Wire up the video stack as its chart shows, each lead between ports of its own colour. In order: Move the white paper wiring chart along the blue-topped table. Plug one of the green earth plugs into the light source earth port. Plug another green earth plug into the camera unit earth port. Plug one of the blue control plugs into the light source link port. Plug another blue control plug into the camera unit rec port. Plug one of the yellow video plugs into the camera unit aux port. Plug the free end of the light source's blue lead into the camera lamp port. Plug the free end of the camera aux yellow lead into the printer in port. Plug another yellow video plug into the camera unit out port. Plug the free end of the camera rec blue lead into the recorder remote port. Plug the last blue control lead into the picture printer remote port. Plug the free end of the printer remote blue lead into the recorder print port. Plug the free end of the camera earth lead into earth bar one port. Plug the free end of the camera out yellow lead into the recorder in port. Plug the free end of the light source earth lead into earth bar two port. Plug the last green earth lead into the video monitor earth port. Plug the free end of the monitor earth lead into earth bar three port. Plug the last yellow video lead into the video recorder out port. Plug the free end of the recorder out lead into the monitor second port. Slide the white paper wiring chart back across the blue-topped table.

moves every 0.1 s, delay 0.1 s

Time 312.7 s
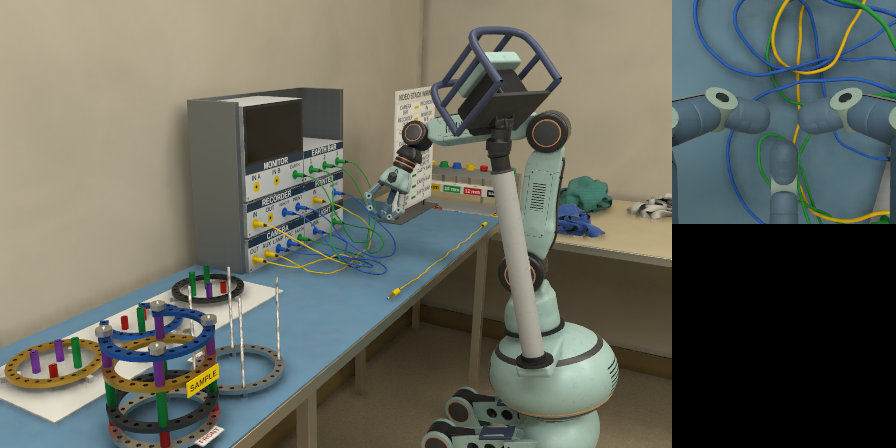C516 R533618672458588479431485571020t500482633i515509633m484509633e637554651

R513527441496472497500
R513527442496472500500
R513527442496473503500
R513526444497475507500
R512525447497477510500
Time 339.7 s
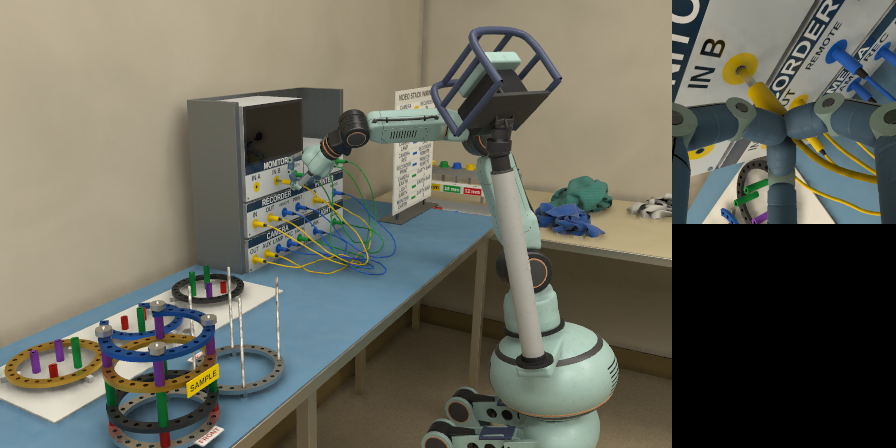C516 R472592675433564538555577468002t500493629i508504632m491504632e599559662

hold
R497500501500501500500
R493500503
R492501504500501500500
R491500505
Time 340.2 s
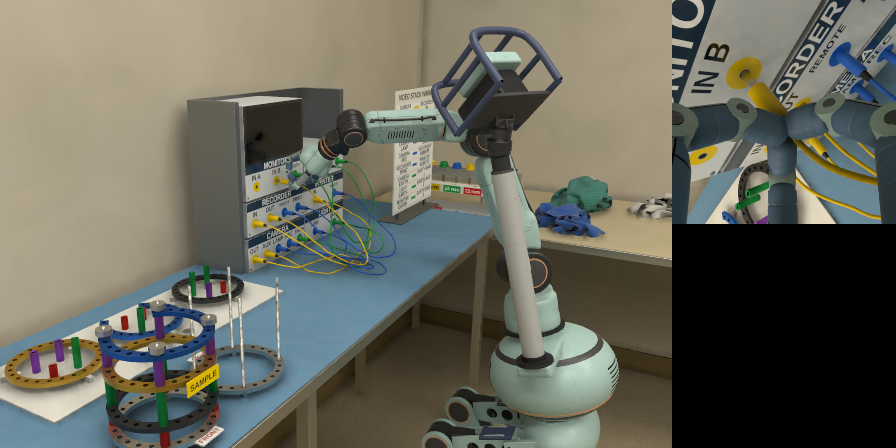C516 R470592675434564539555577467001t500494629i508504632m491504632e598560661

R491500505
R491501505
R489501506
R487501507
R486502508
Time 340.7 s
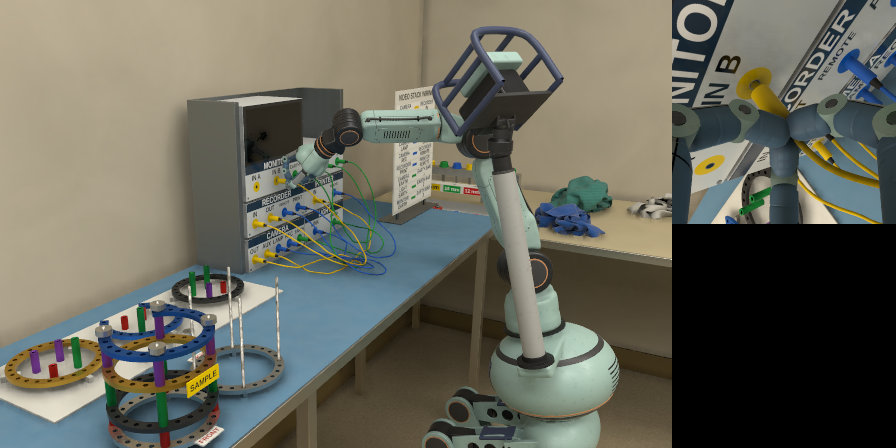C516 R468591677434564539555577467001t500495628i508506632m491505632e595561661

R488502507
R490502506
R491502505
R495502503
R499502501
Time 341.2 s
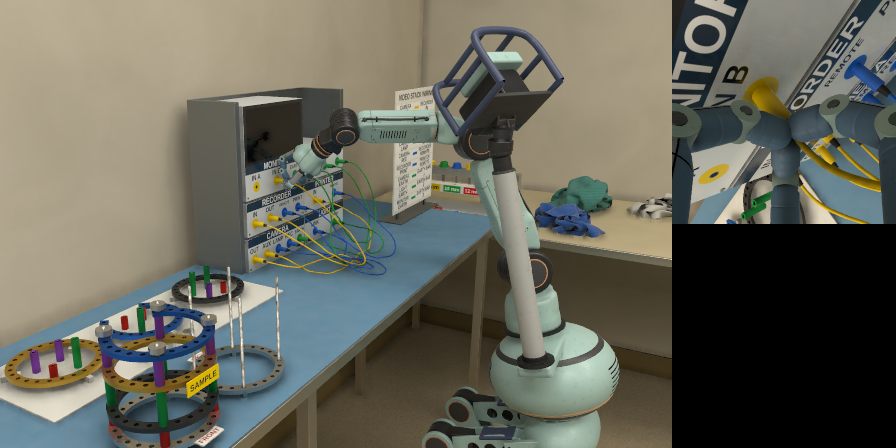C516 R466591677434564539555577467002t500496628i509506632m491506631e593562661

R501502499
R503502498
hold
hold
hold
R502500499t500504497i488494490m512495490
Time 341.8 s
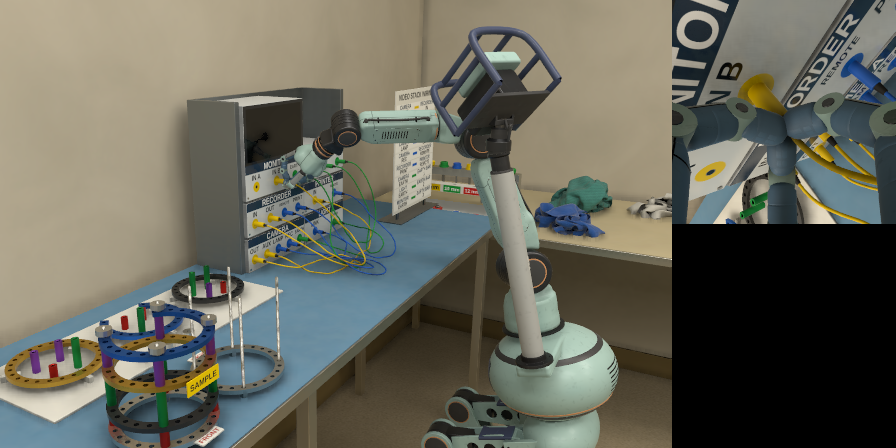C516 R467592677434564539555577467001t500493629i508504632m491504632e594561661

R503497498t500495501i498500496m502500496
R508488497499501500500t500484504i510507499m490508499
R516480498498504501500t500481504i515511501m486511501
R530481510492513503500t500486502i515509502m486509502
R541490525485522504500i508505501m492505501
R548495535483528506500m497501500
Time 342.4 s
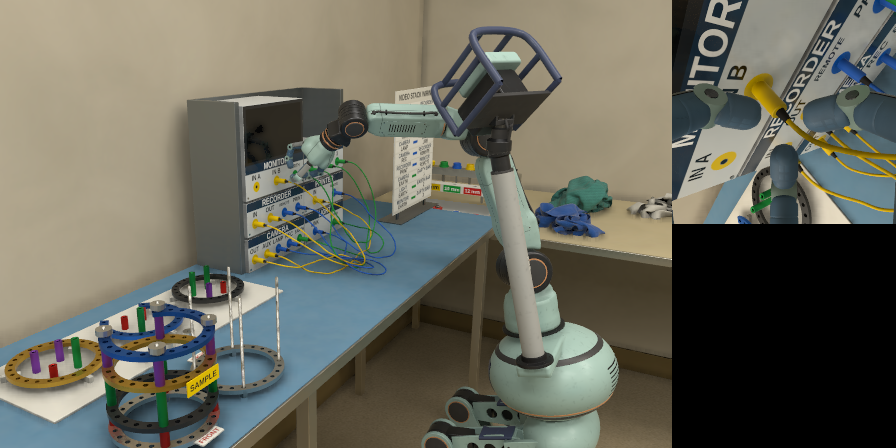C516 R475586678436565541550576457033t500475633i521512633m479512632e600559662

R551497538483532507500
R550498537483533507500
R548498537484534508500
R547498536486535508500
R546499535488534508500
